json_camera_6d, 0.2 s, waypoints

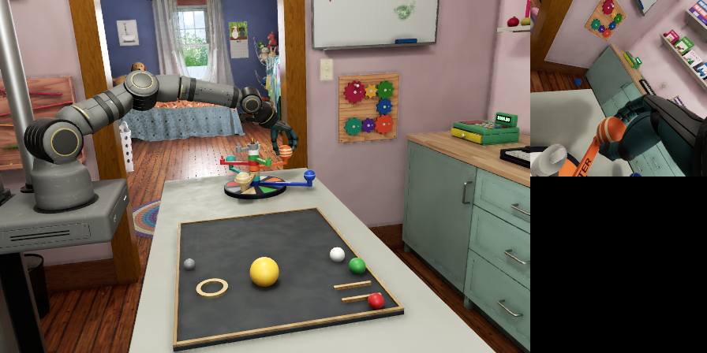R 64 -88 1347, 15 93 33, 82 -30 48, 40, tips 14 13 105, 18 65 105, 4 65 105. Base. Camera 421, -5 -96 -29
{"arm": {"position": [0.064, -0.088, 1.347], "rotation": [-0.548, -0.199, 0.812, 0.823, -0.300, 0.482], "gripper": 0.040, "thumb": [0.014, 0.013, 0.105], "index": [0.018, 0.065, 0.105], "middle": [0.004, 0.065, 0.105]}, "base": [0.000, 0.000, 0.000]}

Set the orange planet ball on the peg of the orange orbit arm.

{"arm": {"position": [0.064, -0.089, 1.346], "rotation": [-0.548, -0.199, 0.813, 0.824, -0.300, 0.481], "gripper": 0.039, "thumb": [0.014, 0.011, 0.105], "index": [0.018, 0.066, 0.105], "middle": [0.003, 0.066, 0.105]}, "base": [0.000, 0.000, 0.000]}
